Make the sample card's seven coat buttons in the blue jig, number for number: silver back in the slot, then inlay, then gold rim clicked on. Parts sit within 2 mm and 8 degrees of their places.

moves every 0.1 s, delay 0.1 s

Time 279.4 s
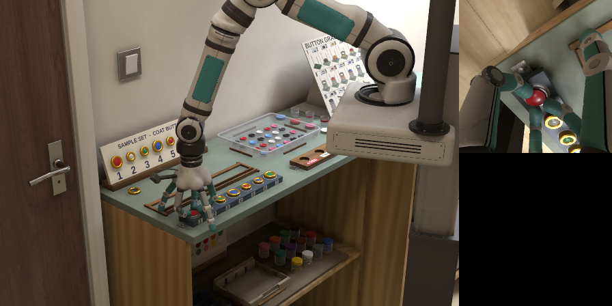C524 R474738681500600500563500578022t500481632i590471645m511515633r489516633l404469642e519583678

R482476507498485503500t500495500i513496492m503504500r497504500l491497493
R470470512497474504500t500493500i515495491m505506499r496506499l491497493
R462476515496467506500t500492500i513496491m505507499r495506499l490496492
R458486517496465507500i510497492m504505500l492497493
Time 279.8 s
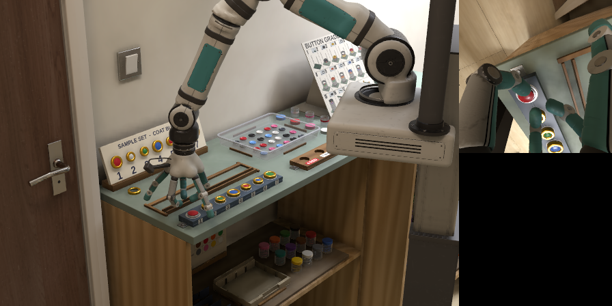C524 R468731683497600498549503587030t500477632i599468640m513518633r487519633l398467638e521579681

R457491517497464508500i506498494l494498495
R455494517498462509500
R455498518498461511500i504499496l497499497
R453500519499460512500i504499496
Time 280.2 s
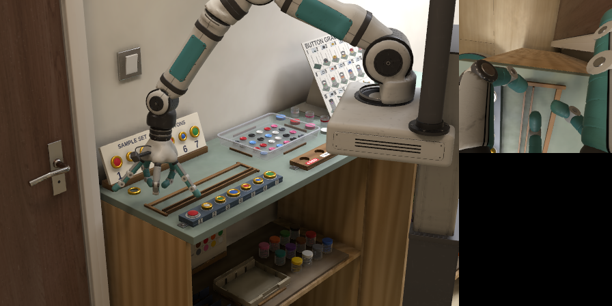C524 R447724690490599489491510599043t500470632i609465633m518524632r482524632l389464631e519585687

R451499520500459514500
R450499519501459515500
R452499518502460515500
R456499517502464515500
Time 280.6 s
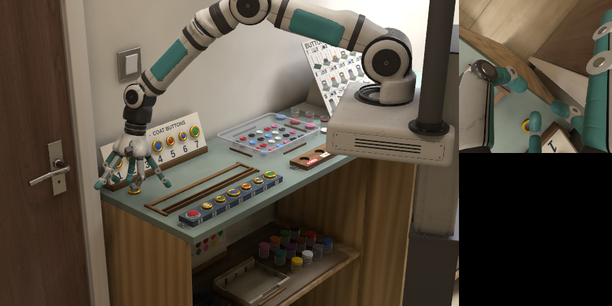C524 R428725697482596480441506581044t500470632i609465633m518524632r482524632l389464631e514599693

R457499512502473511500
R460501506502482505500m516518508
R466504499501491499500m520529512
R479508489501495495500m526531512
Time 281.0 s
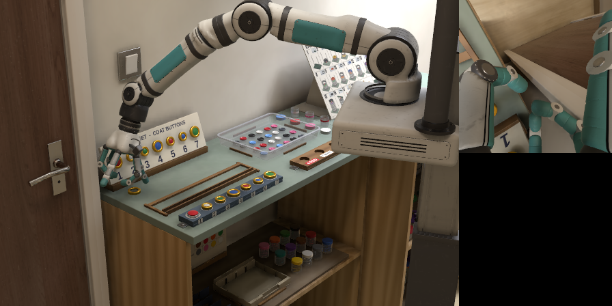C524 R416725707469591473413484546027t500470632i609465633m500505622r482524632l389464631e513611699

R500508490m522519506
Rm520513504
Rm518509502
Rm516504501
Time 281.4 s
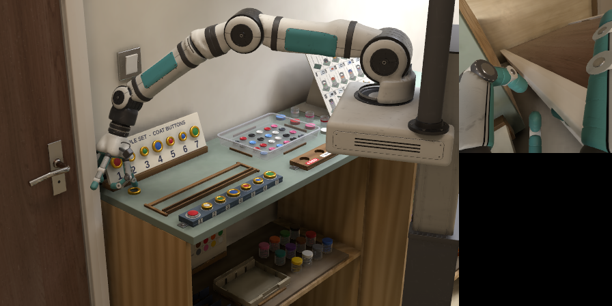C524 R410729706471591471412486545046t500470632i609465633m514531633r482524632l389464631e511617699

R496495489m516502501
R495498485m515500500
R494501481504496498500m515499500
R494506481504495497500m515497500
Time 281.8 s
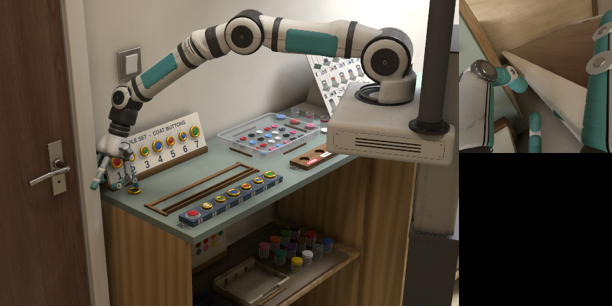C524 R411729706472591470412488546048t500470633i609465633m516533634r482524632l389464631e511618699

R495509482m516496501
R497509481m516495501
R501508478m516494502
R506508474m516493502
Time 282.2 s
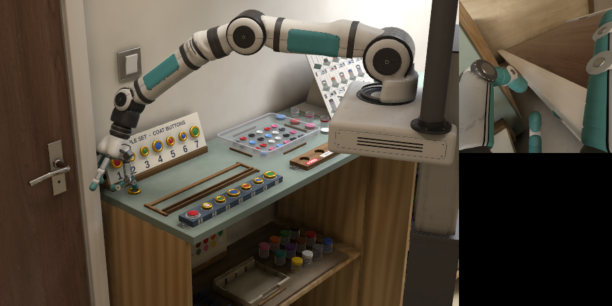C524 R410729706468590471413485548047t500470632i609465633m516531632r482524632l389464631e511618699

R511507470m516492502
R511506470m517489502
R511506471m519484501
Rm521480500
